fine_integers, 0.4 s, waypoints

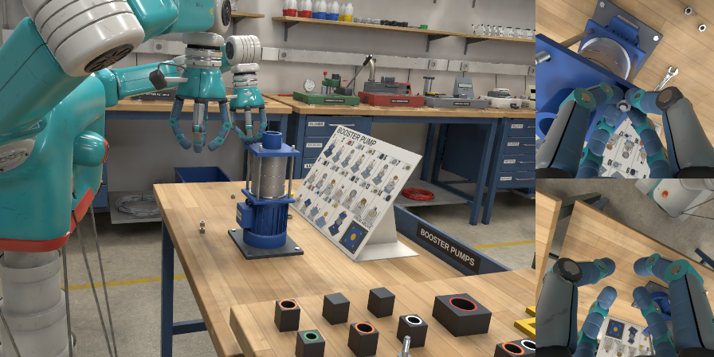R 360 -220 327, -1 0 -100, 11 99 0, 28, tips 0 -21 123, 21 0 123, 0 21 123, -20 0 123. L 487 134 267, 13 -10 -99, -99 8 -13, 8, tips 0 10 122, 11 0 123, 0 -12 123, -12 0 123. Base. Camera 349 -1027 498, 16 95 -27, 99 -14 7
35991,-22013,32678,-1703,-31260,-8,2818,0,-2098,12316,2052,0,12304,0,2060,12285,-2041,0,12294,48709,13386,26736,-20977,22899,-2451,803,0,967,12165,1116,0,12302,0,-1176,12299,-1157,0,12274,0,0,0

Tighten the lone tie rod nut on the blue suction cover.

35971,-21985,32688,-1702,-31262,-2,2839,0,-2116,12300,2120,0,12282,0,2090,12294,-2108,0,12272,48716,13453,27065,-20891,22816,-2865,1767,0,1519,12106,1626,0,12263,0,-1767,12260,-1700,0,12213,-21,0,0
